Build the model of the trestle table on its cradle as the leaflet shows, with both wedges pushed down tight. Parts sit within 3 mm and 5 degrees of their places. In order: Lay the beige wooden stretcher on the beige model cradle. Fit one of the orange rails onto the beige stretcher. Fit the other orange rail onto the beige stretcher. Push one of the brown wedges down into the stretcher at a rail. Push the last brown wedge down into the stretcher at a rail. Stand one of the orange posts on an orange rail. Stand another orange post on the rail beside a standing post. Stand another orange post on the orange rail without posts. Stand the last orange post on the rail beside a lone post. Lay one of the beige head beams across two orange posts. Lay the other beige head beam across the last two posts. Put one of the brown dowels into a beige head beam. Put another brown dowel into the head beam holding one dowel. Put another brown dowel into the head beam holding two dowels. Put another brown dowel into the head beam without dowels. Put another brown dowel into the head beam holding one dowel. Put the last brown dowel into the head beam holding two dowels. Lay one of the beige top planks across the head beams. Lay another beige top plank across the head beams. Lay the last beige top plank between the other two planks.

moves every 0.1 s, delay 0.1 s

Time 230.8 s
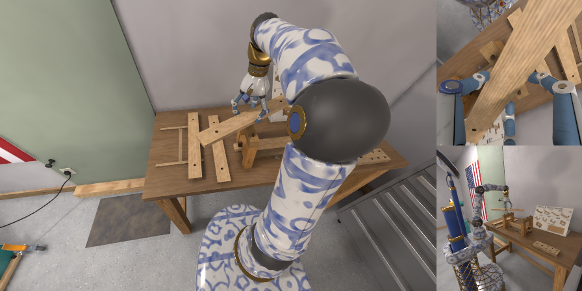C550 R527595366500600499445500583071t500455647i536523646m464523646e531532286

R531500496500509499500
R531501496500510499500
R531501495500510500500
R531501495500510500500
R531501496500509499500
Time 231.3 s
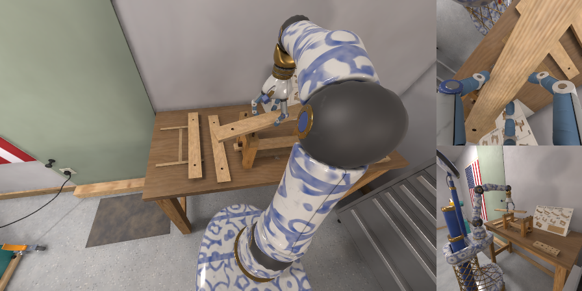C550 R544595364500600500462500592071t500455647i536523646m464523646e533532284

R531501497500509499500
R531501496500510499500
R530501496500510500500
R529502496500509500500
R526505496500508499500
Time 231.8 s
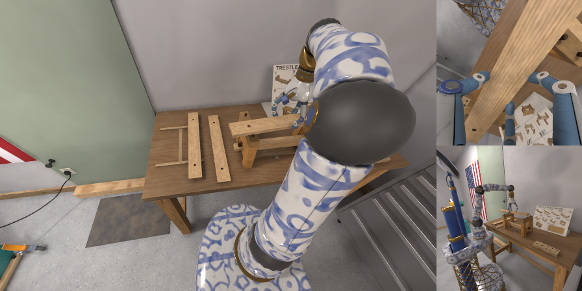C550 R561597362500600500480500598071t500455647i536523646m464523646e536532285

R516510497500505499500
R505512499
R500508500
hold
hold
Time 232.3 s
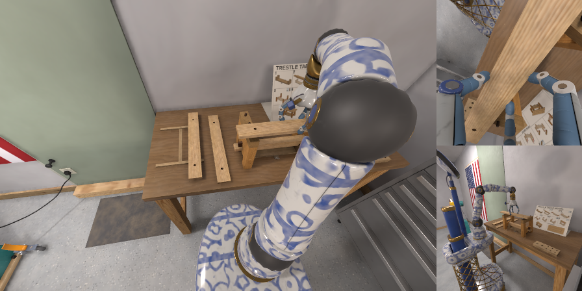C550 R567601361501600500486500599071t500455647i536523646m464523646e537533286

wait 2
R500502501
R500504501
R500504501
R499503500
R499503500
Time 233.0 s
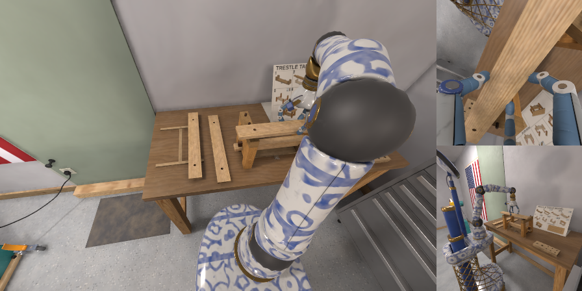C550 R567603362501600500485500599071t500455647i536523646m464523646e537533286

R500502500
R501503500
R500504500
hold
hold
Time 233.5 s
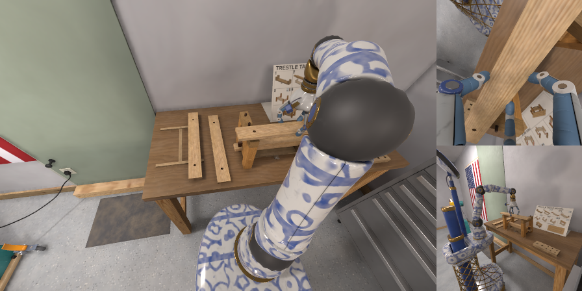C550 R567605362501600500485500599071t500455647i536523646m464523646e537533287

hold
R501500500
R501502500499500500500
R500504500
R500504500
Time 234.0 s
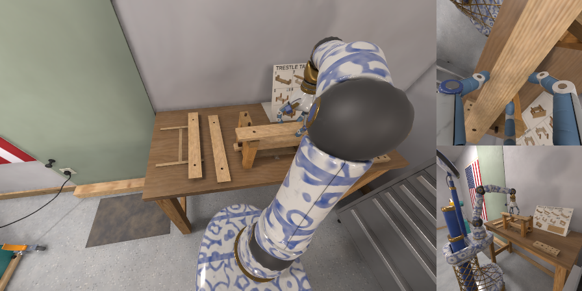C550 R567606362501600499485501599071t500455647i536523646m464523646e538533287

R500503499
R500502499
hold
hold
hold
